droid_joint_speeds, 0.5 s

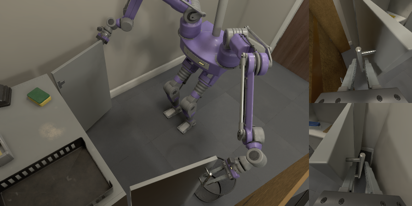R joints 39 53 150 56 55 109, 527 -470 699, 79 17 -58, 21 -98 0, 24. L joints 50 67 128 57 75 95, 522 608 689, 70 -32 -64, -42 -91 0, 24. Torso joints 261. Camera 975 690 1666, -42 -46 -78, -79 61 6

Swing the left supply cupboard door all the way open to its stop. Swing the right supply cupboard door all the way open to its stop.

[0.16, -0.36, 0.06, -0.01, -0.03, 0.05, 0.70, 0.17, -0.36, 0.11, 0.01, -0.01, 0.03, 0.71, 0.000]
